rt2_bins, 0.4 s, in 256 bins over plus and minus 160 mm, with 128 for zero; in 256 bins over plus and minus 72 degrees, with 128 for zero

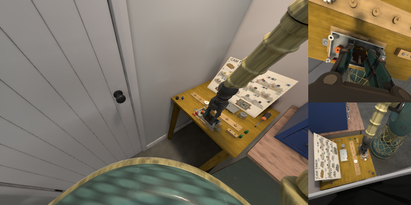R 609 -289 854, 0 -1 -100, -74 -67 1, 41. Camera 130 13 1413, 69 12 -72, 17 -98 0

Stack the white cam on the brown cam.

0 131 128 155 128 128 128 161
